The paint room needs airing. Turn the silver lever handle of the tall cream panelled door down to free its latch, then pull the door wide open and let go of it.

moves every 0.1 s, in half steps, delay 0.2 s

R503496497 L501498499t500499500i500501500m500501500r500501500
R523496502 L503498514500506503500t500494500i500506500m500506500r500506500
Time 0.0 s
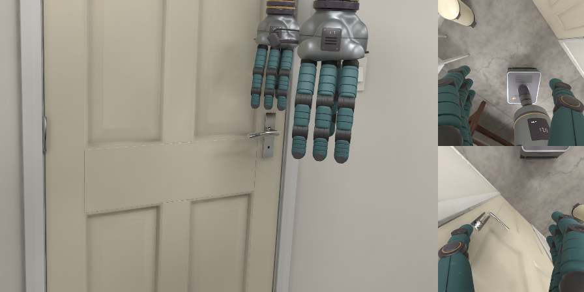C512 R544555676500600500477500403202t500381732i537616735m500616735r463616735e646429648 L553554521500600500523500597202t500620732i537383734m500383734r463383734e632399480

R551496506 L505498539499516507500t500488500i500512500m500512500r500512500
R584496515 L506496568498526511500t500489500i500512500m500512500r500512500
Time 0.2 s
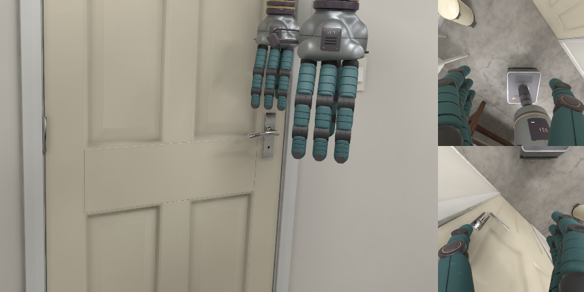C512 R545555676501600500477500403202t500381732i537616735m500616735r463616735e647429648 L553554522500600500524500597202t500618732i537385735m500385735r463385735e632399480

R606494518 L508494586498532514500t500490500i500511500m500511500r500511500
R615494519 L507496596498536514500t500493500i500511500m500511500r500511500
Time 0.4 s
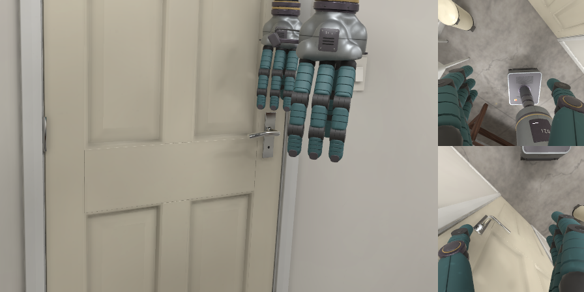C512 R553556678500600501477501403202t500381732i537616735m500616735r463616735e653424649 L553554528496600500533502595187t500609732i537394735m500394735r463394735e633398483

R615496516 L504498599498536514500t500494500i500511500m500511500r500511500
R613496516 L504500599499536516500t500494500i500511500m500511500r500511500
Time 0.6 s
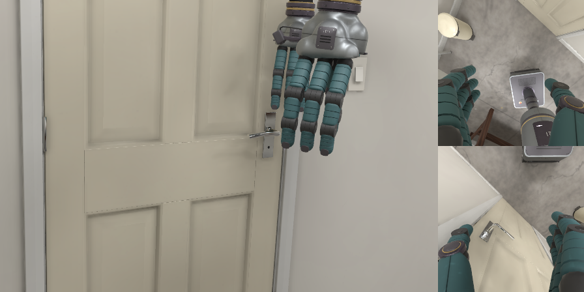C512 R564555680500600501477501403202t500381732i537616735m500616735r463616735e661418650 L554554538492600499544505590176t500605732i537401735m500401735r463401735e633398487

R611496515 L504500599499536516500t500493500i500511500m500511500r500511500
R613494516 L504498599499536516500t500492499i500511500m500511500r500511500
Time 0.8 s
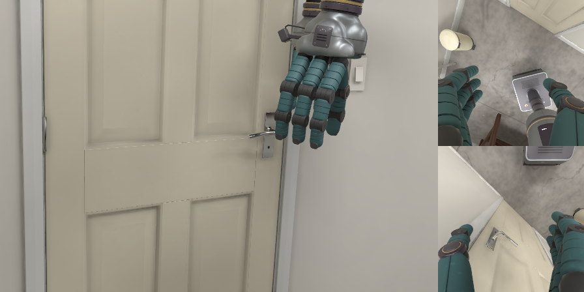C512 R578556682499600501477501403202t500381732i537616735m500616735r463616735e670413651 L553555551486599499558509581163t500600733i537409735m500409735r463409735e632398493

R614496515 L503498600499536516500t500491499i500511500m500511500r500511500
R615496516 L503500600502536515500t500491499i500512500m500512500r500512500e492512547
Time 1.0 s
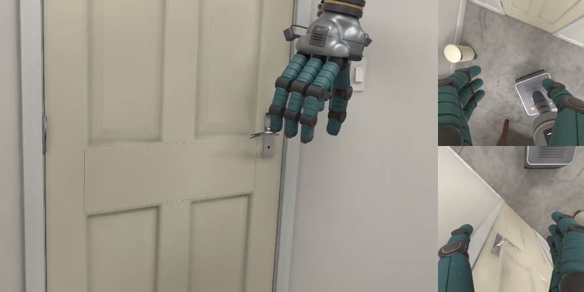C512 R590555684499600501477501403202t500381732i537616735m500616735r463616735e678408651 L553555561481598500567513573151t500595732i537416735m500416735r463416735e632398498

R613496516 L504502602502536515500t500491500i500512500m500512500r500512500e489514547
R601496514 L501502599502536515500t500490500i500512500m500512500r500512500
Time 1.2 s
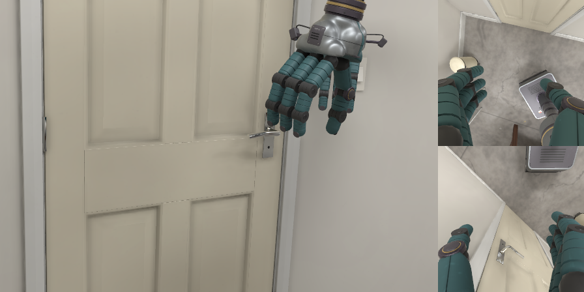C512 R599556685499600501477500403202t500381732i537616735m500616735r463616735e686405650 L553555570477597502574516566142t500591732i537421735m500421735r463421735e632399504

R584496512 L503502600501536514500t500489500i500512500m500512500r500512500
R561496507 L500502600499536516500t500489500i500512500m500512500r500512500
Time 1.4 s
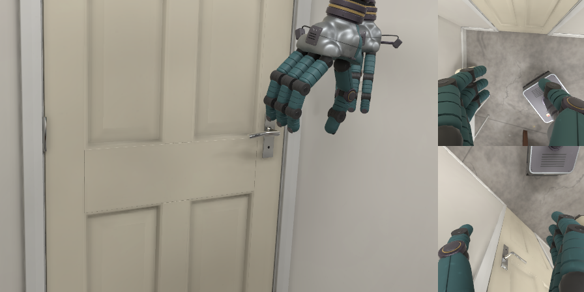C512 R609556687499600501477500403202t500381732i537616735m500616735r463616735e693402649 L553555580473596505581520556130t500587732i537428735m500428735r463428735e631401509

R543496504 L499504599501536517500t500489500i500512500m500512500r500512500
R524496500 L499506599502536515500t500489500i500512500m500512500r500512500
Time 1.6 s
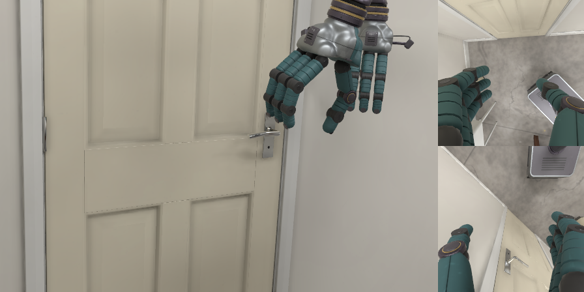C512 R616556689499600500477500403202t500381732i537616735m500616735r463616735e697400648 L553556591469595508586524544117t500580732i537436735m500436735r463436735e631402515

L499504596502536515500t500489500i500512500m500512500r500512500
L497504595502538515500t500488500i500512500m500512500r500512500
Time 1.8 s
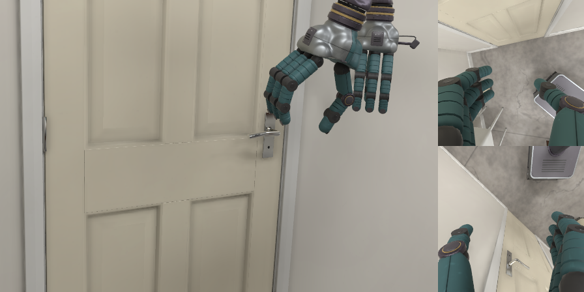C512 R619556689499600500477500403202t500381732i537616735m500616735r463616735e698399647 L552557602466593511590529533104t500574732i537443735m500443735r463443735e631404520

L497506595501536517500t500488500i500512500m500512500r500512500
R503496497 L496508594501536517500t500488500i500512500m500512500r500512500e489532550
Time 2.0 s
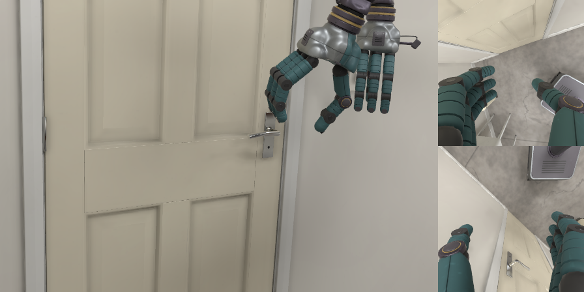C512 R619556689500600500476500403202t500381732i537616735m500616735r463616735e698399647 L552558612463592516592534520090t500568732i537450735m500450735r463450735e631406526

L496508594502536515500t500488500i500512500m500512500r500512500e486534547
L494510587502536515500t500488500i500510500m500505500r500505500e485534546
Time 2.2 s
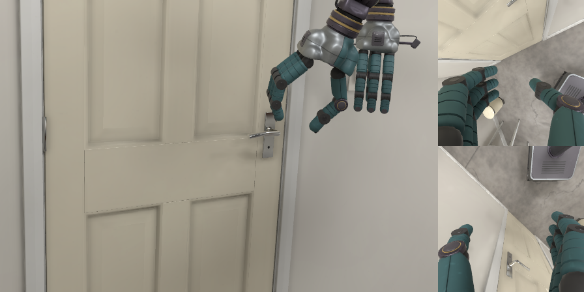C512 R619556689500600500476500403202t500381732i537616735m500616735r463616735e698399647 L551559623461590520592539508076t500561732i537457735m500457735r463457735e630409531

L492512585502536515500t500488500i500505500m500505500r500505500e486534547
L491512584502538515500t500488500i500504500m500504500r500504500
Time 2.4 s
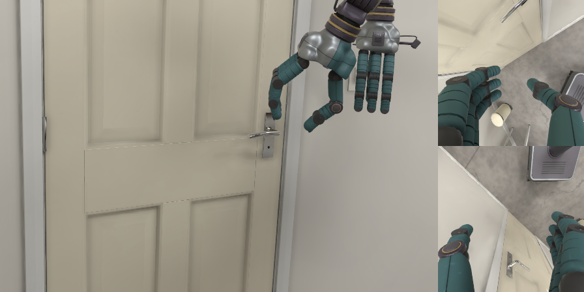C512 R619556689500600500476500403202t500381732i537616735m500616735r463616735e698399647 L551560632459588524590543496063t500555732i537464735m500463735r463463735e628412535

L489514583502538515500t500488500i500502500
L488516578502536515500t500487500
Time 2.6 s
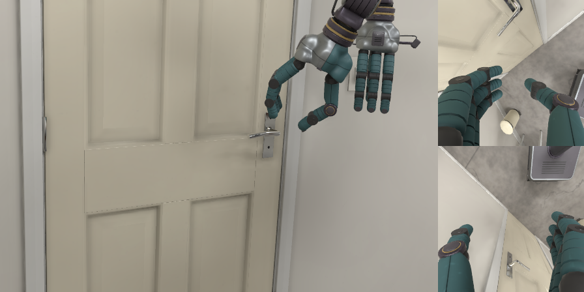C512 R619556689500600500477500403202t500381732i537616735m500616735r463616735e698399647 L550562642459586529587547484055t500548732i537466735m500465735r463465735e626416539

L488518576502536515500t500497499i500502499m500503499r500503499
L486518571502536515500t500493498i500505499m500506499r500506499
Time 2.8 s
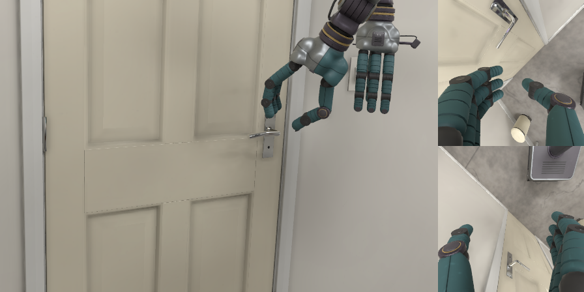C512 R619556689500600500476500403202t500381732i537616735m500616735r463616735e698399647 L549564650459585534582551472046t500541732i537467735m500467735r463467735e624420543

L485518567502536515500t500499500i500501500m500501500r500501500
L483520563502536515500t500494499i500502500m500501500r500501500
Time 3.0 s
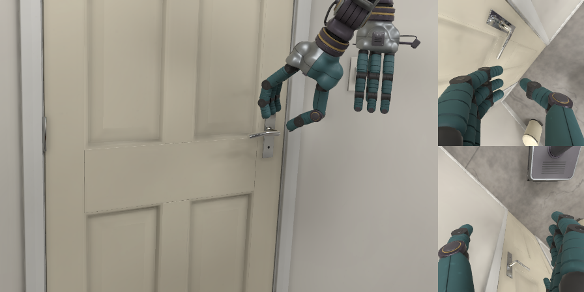C512 R619556689500600500477500403202t500381732i537616735m500616735r463616735e698399647 L547567658460583539575554462042t500538731i537469734m500469734r463469734e622425546

L481522562502536515500t500500501i500497501m500497501r500497501
L480526557502536515500t500499500
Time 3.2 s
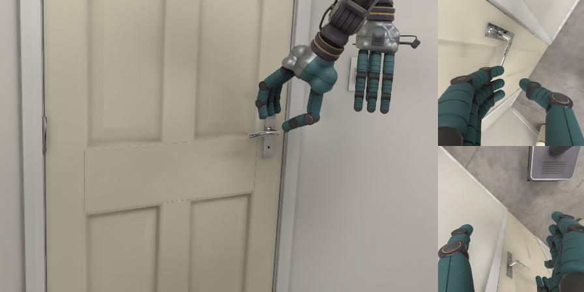C512 R619556689500600500476500403202t500381732i537616735m500616735r463616735e698399647 L546569666461581543566557452039t500536731i537470734m500470734r463470734e618430548

L477528552502536515500t500500501
L476526543503532514500i500499500m500499500r500499500
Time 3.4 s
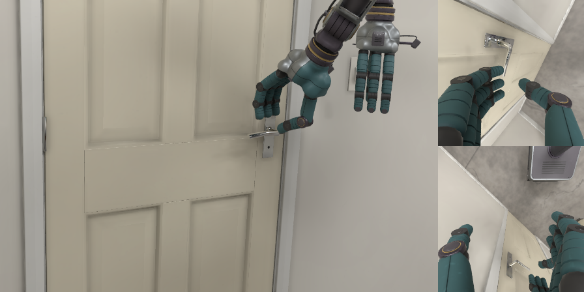C512 R619556689500600500476500403202t500381732i537616735m500616735r463616735e698399647 L544572672463580547557560443039t500536731i537468735m500468735r463468735e614436548

L478524536503524511500
L481522529505514507500
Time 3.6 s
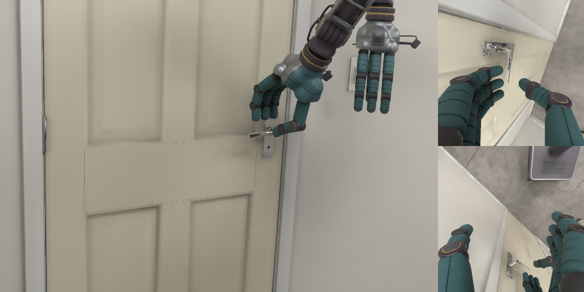C512 R619556689500600500476500403202t500381732i537616735m500616735r463616735e698399647 L542575678465578551546562437040t500535732i537468735m500468735r463468735e609443548

L484520523
L488512513
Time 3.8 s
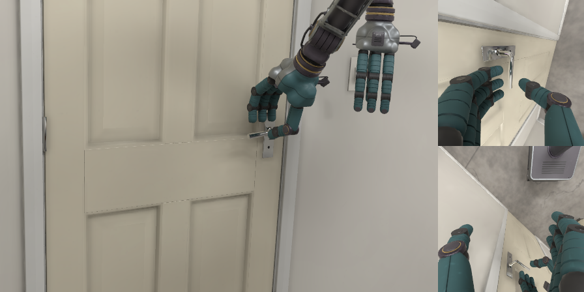C512 R619556689500600500476500403202t500381732i537616735m500616735r463616735e698399647 L540579682467577554541563434040t500535732i537468735m500467735r463467735e606449548

hold
L498496496501500501500
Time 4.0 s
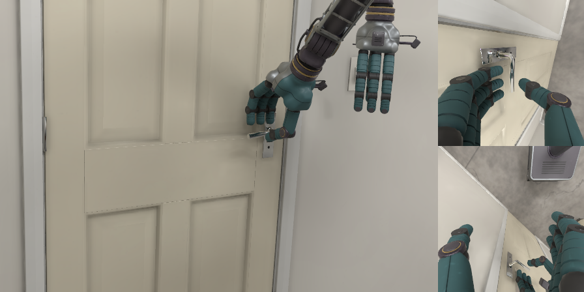C512 R619556689500600500477500403202t500381732i537616735m500616735r463616735e698399647 L539580684467577554541564434040t500535732i537468735m500467735r463467735e605452550

L500494494
hold
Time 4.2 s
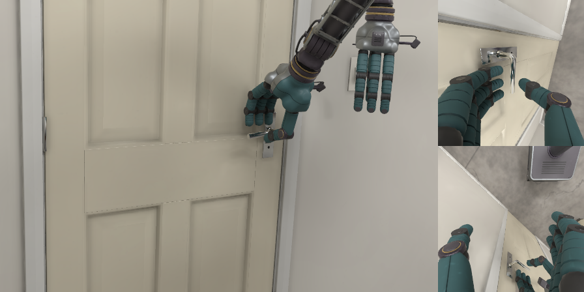C512 R619556689500600500477500403202t500381732i537616735m500616735r463616735e698399647 L539580684466577554540564435040t500535732i537468735m500467735r463467735e605452550

hold
hold
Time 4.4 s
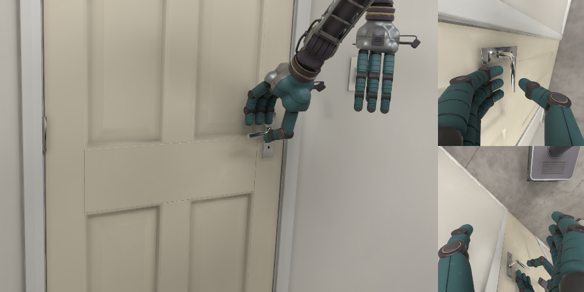C512 R619556689500600500476500403202t500381732i537616735m500616735r463616735e698399647 L539580684466577555540564435040t500535732i537468735m500467735r463467735e605452550

hold
R503492497 L504492496
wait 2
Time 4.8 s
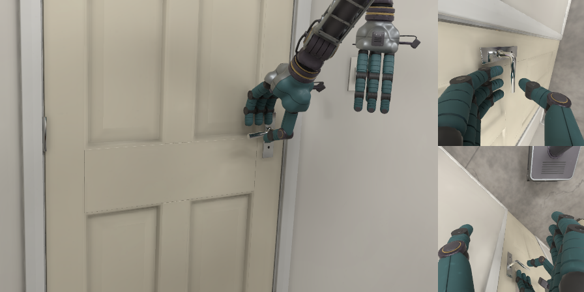C512 R619556689500600500476500403202t500381732i537616735m500616735r463616735e698399647 L539580684466577555540564435040t500535732i537468735m500467735r463467735e605452550

R501496496
hold
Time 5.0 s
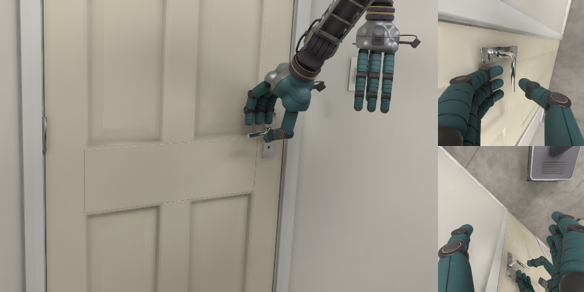C512 R619555689500600500476500403202t500381732i537616735m500616735r463616735e698399647 L539580684466577555540564435040t500535732i537468735m500467735r463467735e605451550

Lt500498500i500502500m500502500r500502500
L496514502t500495500i500505500m500505500r500505500
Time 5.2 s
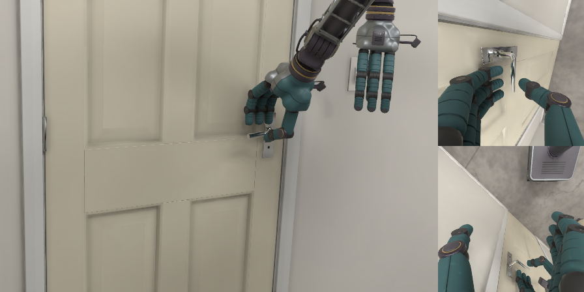C512 R619555689500600500476500403202t500381732i537616735m500616735r463616735e698399647 L539580684466577555540564435040t500535732i537468735m500467735r463467735e605451550

L486534506t500495500i500505500m500505500r500505500
L484554512t500495500i500505500m500505500r500505500e479570516
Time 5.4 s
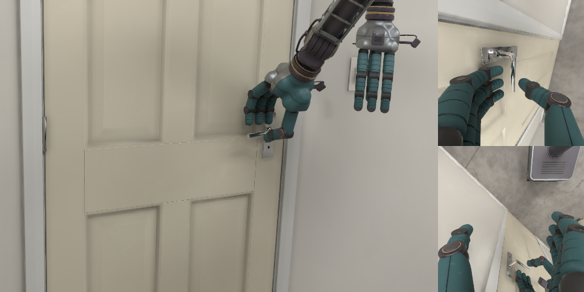C512 R619555689500600500476500403202t500381732i537616735m500616735r463616735e698399647 L538582684466577554540564434034t500533732i537470735m500470735r463470735e605452550

L485558513t500495500i500505500m500505500r500505500
R503496497 L492558512t500495500i500505500m500505500r500505500
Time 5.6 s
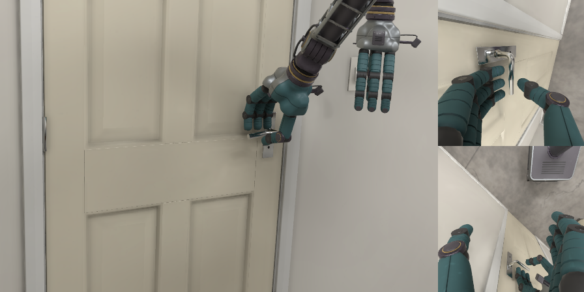C512 R619555689500600500476500403202t500381732i537616735m500616735r463616735e698399647 L536586685467577554540564434030t500530732i537472735m500472735r463472735e603459551

L493556507t500495500i500505500m500505500r500505500
L496548504t500495500i500505500m500506500r500506500
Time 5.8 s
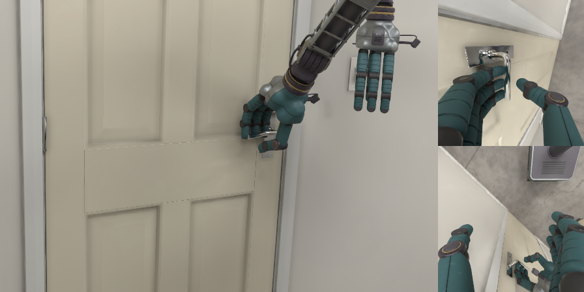C512 R619555689500600500477500403202t500381732i537616735m500616735r463616735e698399647 L535593687467577554541563434024t500528732i537475735m500475735r463475735e602465553

L500542503t500495500i500505500m500505500r500505500
L500534503504500498500t500495500i500505500m500506500r500506500
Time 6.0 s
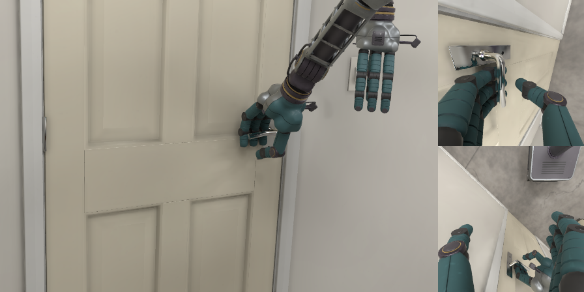C512 R620555689500600500476500403202t500381732i537616735m500616735r463616735e698399647 L535600688467577554541564434017t500524732i537479735m500479735r463479735e602469555

L506532503507500493500t500495500i500506500m500506500r500506500
L507528504513500482500t500495500i500506500m500506500r500506500
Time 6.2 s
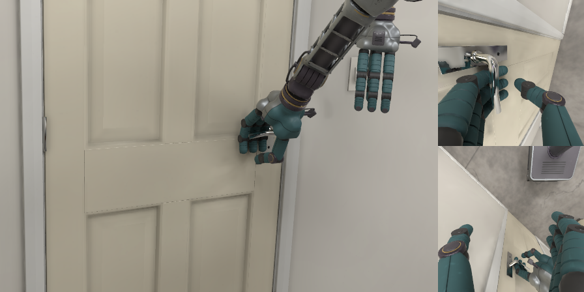C512 R620555689500600500477500403202t500381732i537616735m500616735r463616735e698399647 L535604689468577555541564435011t500521732i537482735m500482735r463482735e601472556

L517524508517500472500t500495500i500506500m500506500r500501500
L517522505521500468500t500495500i500506499m500501499
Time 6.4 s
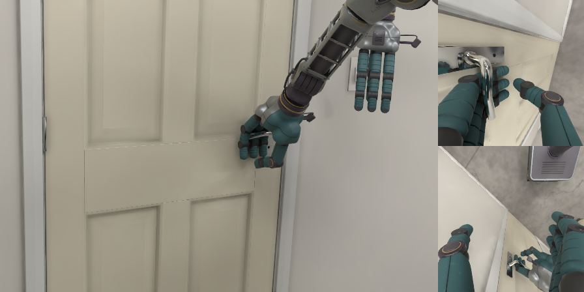C512 R620555689500600500477500403202t500381732i537616735m500616735r463616735e698399647 L536606690471577557544564437007t500519732i537485735m500485735r463484735e598478553

R500496497 L523520507523500466500t500495500i500505500m500500499r500499499
L524520509525500466500t500495500i500503500
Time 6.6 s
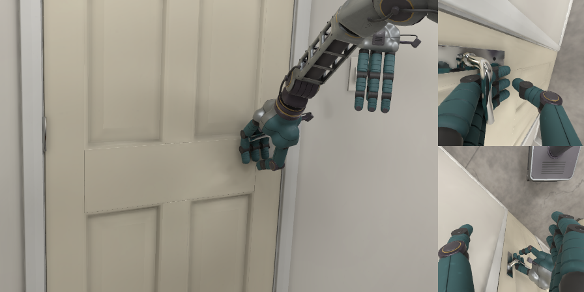C512 R620555689500600500476500403202t500381732i537616735m500616735r463616735e698399647 L538608691479576561551562440003t500517732i537488735m500486735r463484735e592488546

L526518510525500466500t500497498i500501499m500504499r500504498
L527518509525500466500t500492496i500504498m500508498r500508498
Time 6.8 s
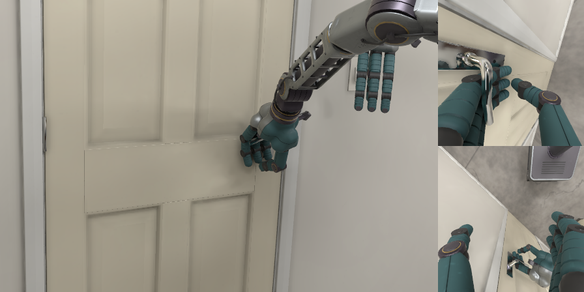C512 R619555689500600500476500403202t500381732i537616735m500616735r463616735e698399647 L540610693488574566559559445001t500514732i537490735m500485734r463482735e588498540

L529516510527500465500t500486492i500508496m500511496r500512496
L532514510527500465500t500485492m500511496r500512496
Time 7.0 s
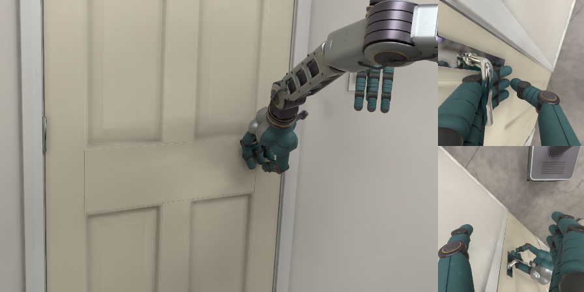C512 R619555689500600500477500403202t500381732i537616735m500616735r463616735e698399647 L543611695496570571565556449000t500512731i537491734m500486734r463484734e587509536

L532512510527498465500t500491496i500503498m500509497r500507498
L529510507524498471500t500498499i500498501m500505499r500502501
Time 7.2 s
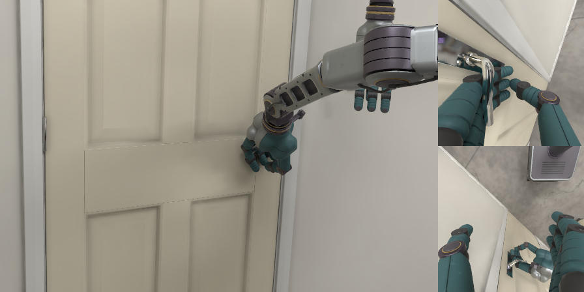C512 R619555689500600500477500403202t500381732i537616735m500616735r463616735e698399647 L546612697504565576571551452000t500509729i537496732m500486734r463489732e588520534

L524508506520498478500t500504501i500494503m500502500r500497502
L517504505514498485500t500505501i500494503m500501500
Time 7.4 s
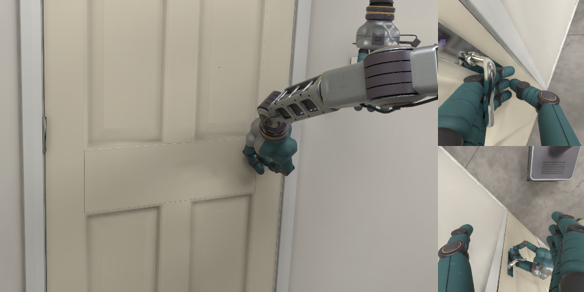C512 R619555689500600500477500403202t500381732i537616735m500616735r463616735e698399647 L548612698511558581577547457000t500510730i537496732m500487734r463489733e589529532

hold
Lr500501500
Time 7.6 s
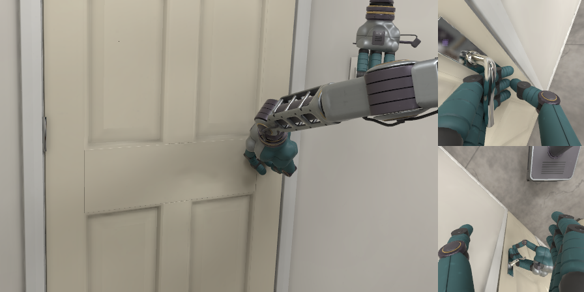C512 R619555689500600500477500403202t500381732i537616735m500616735r463616735e698399647 L549613698512555582579545458000t500513730i537492733m500487734r463486734e590533532

R501496496 Lt500495498i500502499m500503499r500504499
Lt500487494i500506497m500507497r500507497
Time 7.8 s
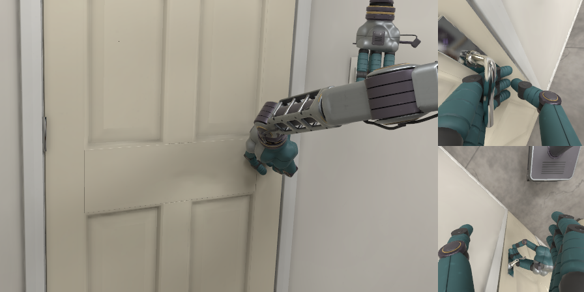C512 R619555689500600500476500403202t500381732i537616735m500616735r463616735e698399647 L549613698512555583579545458000t500514731i537491734m500487734r463486734e590533532

L514502491503502497500t500482492i500509496m500510496r500510496
R501496499 L519502479503504497500t500488495i500505498m500508497r500507498
L525502464503506497500t500496498i500499501m500505498r500503500
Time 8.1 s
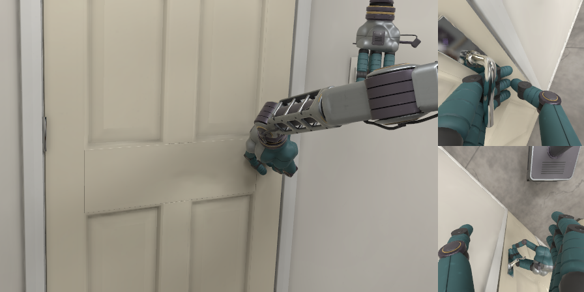C512 R619555689500600500476500403202t500381732i537616735m500616735r463616735e698399647 L549613698513555583579545458000t500511729i537494732m500488734r463488733e590533532

L532502450504508496500t500502500i500495502m500502499r500500501e492528447
L538502432503510497500t500506502i500493503m500499500r500498502
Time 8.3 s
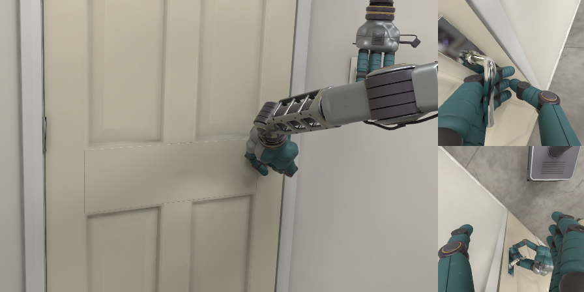C512 R619555689500600500476500403202t500381732i537616735m500616735r463616735e698399647 L551613696514555582578545457000t500509729i537498731m500487734r463489732e589533528

L542500416504512498500r500499501
L540500401501516501500m500501500r500501500
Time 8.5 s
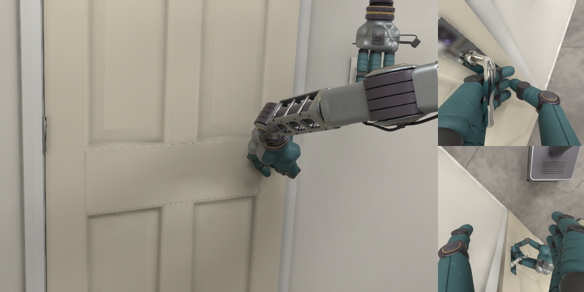C512 R619555689500600500476500403202t500381732i537616735m500616735r463616735e698399647 L553613691517555582577545454000t500511729i537495732m500487734r463487733e586534521

L535498391497518506500t500496498i500501499m500503499r500504499
L526496386495520512500t500488494i500506497m500507497r500508497e485490407
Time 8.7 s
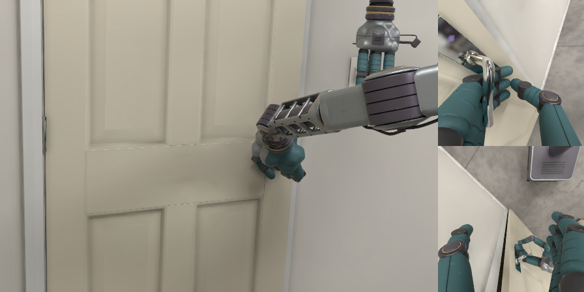C512 R619555689501600500476500403202t500381732i537616735m500616735r463616735e698399647 L557613682520555581574546451000t500514730i537491734m500487734r463486734e584533511

L520496383494520516500t500482491i500509496m500510496r500510496
L515496383491520519500t500488495i500505498m500507498r500507498
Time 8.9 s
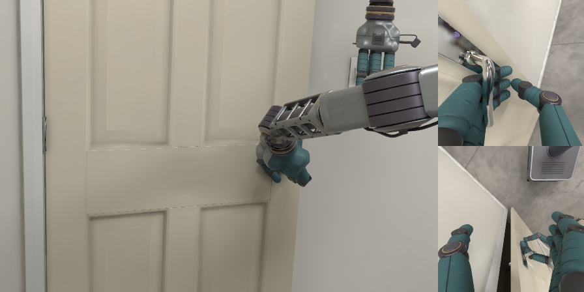C512 R619555689501600500476500403202t500381732i537616735m500616735r463616735e698399647 L560613671522557579569548446000t500514730i537492733m500488734r463487734e581530500

L509494384490522520500t500495498i500499501m500503499r500502500
L502492385488522525500t500501500i500494502m500501500r500499501e491450430
